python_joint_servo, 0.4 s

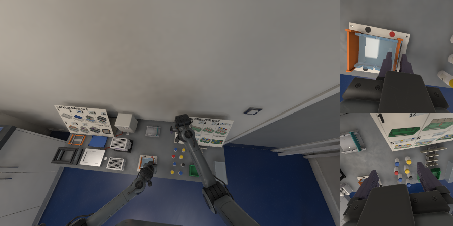R joints 12 -5 -28 86 7 -99 21, 462 -39 264, 0 0 -100, 0 -100 0, 94. L joints -19 20 -42 88 16 -47 32, 243 147 50, 29 0 -96, 0 -100 0, 23. Torso joints 786. Base. Camera 222 6 1039, 44 4 -89, 9 -100 0
right.servo_j([0.216, -0.092, -0.482, 1.496, 0.123, -1.731, 0.369])
right.gripper.move(0.094)
left.servo_j([-0.332, 0.342, -0.730, 1.528, 0.283, -0.822, 0.564])
left.gripper.move(0.023)
torso.move(0.786)
base.move(0.000, 0.000, 0.000)

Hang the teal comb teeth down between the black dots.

left.servo_j([-0.343, 0.355, -0.731, 1.570, 0.294, -0.846, 0.556])
left.gripper.move(0.028)
